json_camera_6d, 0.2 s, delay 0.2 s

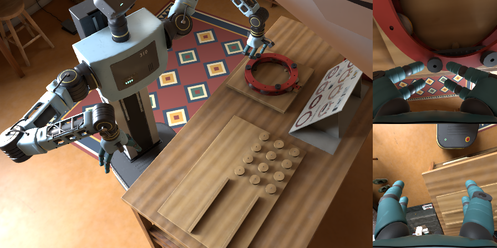R -228 110 1217, 7 58 81, 78 -54 32, 112, tips 19 -66 131, 19 66 131, -19 66 131, -19 -66 131. L 327 -326 1673, 8 58 81, -69 62 -37, 34, tips 19 25 109, 19 -25 109, -19 -25 109, -19 25 109. Base. Camera 1248, -7 -58 -81
{"right": {"position": [-0.228, 0.110, 1.217], "rotation": [-0.619, -0.611, 0.492, 0.782, -0.537, 0.317], "gripper": 0.112, "thumb": [0.019, -0.066, 0.131], "index": [0.019, 0.066, 0.131], "middle": [-0.019, 0.066, 0.131], "ring": [-0.019, -0.066, 0.131]}, "left": {"position": [0.327, -0.326, 1.673], "rotation": [0.718, 0.531, -0.450, -0.691, 0.620, -0.371], "gripper": 0.034, "thumb": [0.019, 0.025, 0.109], "index": [0.019, -0.025, 0.109], "middle": [-0.019, -0.025, 0.109], "ring": [-0.019, 0.025, 0.109]}, "base": [0.000, 0.000, 0.000]}

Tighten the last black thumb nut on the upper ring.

{"right": {"position": [-0.228, 0.110, 1.217], "rotation": [-0.619, -0.611, 0.493, 0.782, -0.538, 0.315], "gripper": 0.112, "thumb": [0.019, -0.066, 0.131], "index": [0.019, 0.066, 0.131], "middle": [-0.019, 0.066, 0.131], "ring": [-0.019, -0.066, 0.131]}, "left": {"position": [0.322, -0.309, 1.662], "rotation": [0.916, -0.362, 0.173, 0.395, 0.736, -0.550], "gripper": 0.033, "thumb": [0.019, 0.025, 0.109], "index": [0.019, -0.025, 0.109], "middle": [-0.019, -0.025, 0.110], "ring": [-0.019, 0.025, 0.109]}, "base": [0.000, 0.000, 0.000]}
